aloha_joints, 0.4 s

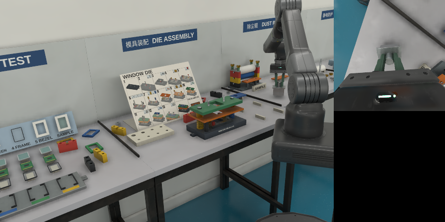R joints 73 56 64 0 61 -163, 180 -611 82, 0 1 -100, 100 0 0, 24. Torso joints 463. Base. Camera 127 1200 600, 38 -86 -35, -92 -38 -7
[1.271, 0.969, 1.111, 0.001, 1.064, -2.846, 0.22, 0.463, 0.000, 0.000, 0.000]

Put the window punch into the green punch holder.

[1.177, 0.767, 1.302, 0.002, 1.067, -2.665, 0.00, 0.464, 0.000, 0.000, 0.000]
